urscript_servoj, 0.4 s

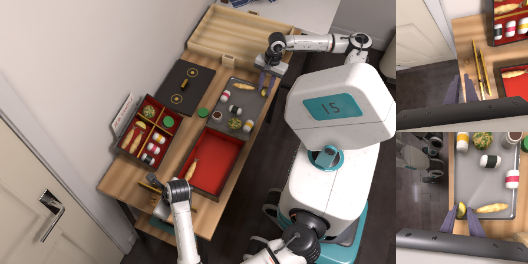R joints 76 89 -75 114 -83 87 -59, 359 -412 26, 2 13 -99, 99 -13 0, 30. L joints 67 52 -49 113 -111 103 48, 502 262 94, 34 -1 -94, -3 -100 0, 15. Torso joints 271. Camera 168 577 1294, 25 -46 -85, -90 -43 -3
servoj([1.3303, 1.5601, -1.3037, 1.9810, -1.4459, 1.5261, -1.0213]) # right
rq_move(194) # right
servoj([1.1674, 0.8992, -0.8505, 1.9730, -1.9438, 1.8051, 0.8386]) # left
rq_move(226) # left
set_torso([0.271])

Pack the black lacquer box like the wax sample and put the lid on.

servoj([1.3287, 1.5646, -1.3039, 1.9780, -1.4385, 1.5195, -1.0296]) # right
rq_move(218) # right
